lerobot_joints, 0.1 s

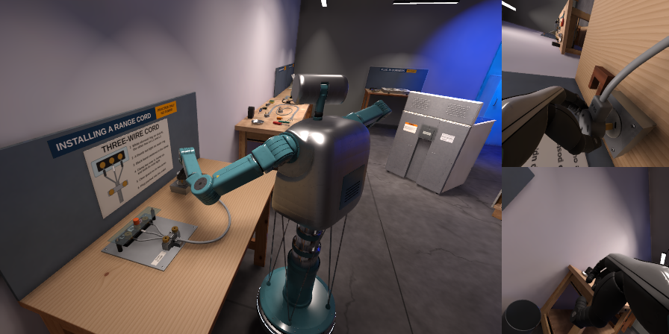R joints 43 109 -93 122 -71 -45 164, 376 -498 132, 65 2 -76, 76 -16 64, 18, tips 17 23 106, 17 70 108, 6 44 75. L joints 43 49 -32 88 56 -52 -47, 609 362 96, 45 34 -83, -58 82 1, 45, tips 15 -18 124, 24 -79 125, 6 -76 125. Torso joints 346. Base. Camera -474 868 723, 65 -61 -45, -67 -74 4
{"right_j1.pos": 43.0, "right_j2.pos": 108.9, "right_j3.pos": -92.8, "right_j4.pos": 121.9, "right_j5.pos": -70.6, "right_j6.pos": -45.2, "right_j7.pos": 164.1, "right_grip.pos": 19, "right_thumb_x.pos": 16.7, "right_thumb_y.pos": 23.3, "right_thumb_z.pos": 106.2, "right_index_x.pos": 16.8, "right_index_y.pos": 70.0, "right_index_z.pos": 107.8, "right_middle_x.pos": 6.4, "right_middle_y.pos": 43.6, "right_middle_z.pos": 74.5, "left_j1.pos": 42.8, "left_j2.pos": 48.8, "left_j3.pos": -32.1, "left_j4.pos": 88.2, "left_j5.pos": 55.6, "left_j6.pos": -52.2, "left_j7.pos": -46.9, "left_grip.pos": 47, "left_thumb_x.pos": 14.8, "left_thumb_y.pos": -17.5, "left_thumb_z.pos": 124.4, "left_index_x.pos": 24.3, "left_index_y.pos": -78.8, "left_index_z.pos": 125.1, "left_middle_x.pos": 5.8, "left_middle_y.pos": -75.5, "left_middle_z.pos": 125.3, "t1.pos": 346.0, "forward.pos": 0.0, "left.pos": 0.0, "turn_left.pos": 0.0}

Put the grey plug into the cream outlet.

{"right_j1.pos": 43.0, "right_j2.pos": 108.9, "right_j3.pos": -92.9, "right_j4.pos": 121.9, "right_j5.pos": -70.6, "right_j6.pos": -45.1, "right_j7.pos": 164.2, "right_grip.pos": 19, "right_thumb_x.pos": 16.7, "right_thumb_y.pos": 23.5, "right_thumb_z.pos": 106.1, "right_index_x.pos": 16.7, "right_index_y.pos": 69.9, "right_index_z.pos": 107.8, "right_middle_x.pos": 6.4, "right_middle_y.pos": 43.7, "right_middle_z.pos": 74.6, "left_j1.pos": 43.0, "left_j2.pos": 48.7, "left_j3.pos": -32.1, "left_j4.pos": 88.0, "left_j5.pos": 55.8, "left_j6.pos": -52.4, "left_j7.pos": -46.9, "left_grip.pos": 31, "left_thumb_x.pos": 18.5, "left_thumb_y.pos": -58.6, "left_thumb_z.pos": 110.1, "left_index_x.pos": 22.5, "left_index_y.pos": -59.9, "left_index_z.pos": 121.4, "left_middle_x.pos": 5.1, "left_middle_y.pos": -52.6, "left_middle_z.pos": 117.4, "t1.pos": 346.1, "forward.pos": 0.0, "left.pos": 0.0, "turn_left.pos": 0.0}
